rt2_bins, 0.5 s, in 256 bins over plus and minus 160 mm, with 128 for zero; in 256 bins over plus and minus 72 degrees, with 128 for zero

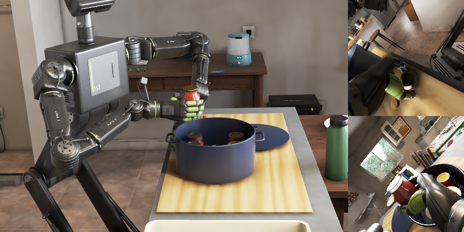R 446 90 1045, 15 99 -9, 99 -15 0, 52, tips 15 12 124, 21 79 125, 4 79 125, -13 82 122, -28 83 109. L 327 171 824, 0 0 -100, 1 100 0, 66, tips 15 -6 125, 24 -87 125, 6 -87 126, -10 -40 66, -21 -39 59. Base. Camera 1488 -1437 1634, -56 76 -33, 81 58 -5

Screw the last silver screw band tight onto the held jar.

0 128 128 128 128 128 128 155 129 129 128 128 128 128 128 128 128 128 128 128 128 128 128 128 128 128 128 128 128 151 129 115 127 127 136 128 128 136 127 128 128 128 128 128 128 128 128 128
